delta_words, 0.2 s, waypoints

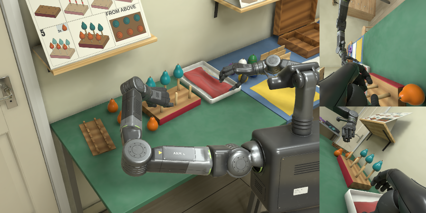R 322 988 1415, -58 82 3, -82 -58 -1, 62, tips 15 8 124, 21 85 125, 4 85 125, -13 86 121, -27 88 109. L 0 961 1209, -1 80 60, -100 -3 2, 13, tips 17 -27 106, 17 -67 108, 6 -44 74, -10 -40 66, -22 -39 59. Base. Camera 1083, 0 62 78, 100 0 0

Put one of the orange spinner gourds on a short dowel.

R cw 1 open 1t500499500i500500500m500500500l500500500 L left 19 down 7 near 13 cw 13 open 1t501501500i500500500m500500500r500500499l500500500 B500500500
